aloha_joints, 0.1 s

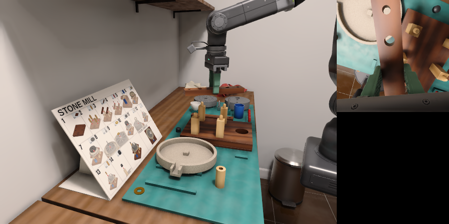R joints -24 23 86 0 72 -16, 493 124 1057, 0 0 -100, 64 -77 0, 35. Torso joints 446. Camera 206 862 1258, 52 -78 -35, -84 -55 -2
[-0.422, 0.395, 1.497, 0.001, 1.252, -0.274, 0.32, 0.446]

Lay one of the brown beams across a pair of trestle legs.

[-0.357, 0.439, 1.463, 0.002, 1.244, -0.174, 0.00, 0.446]
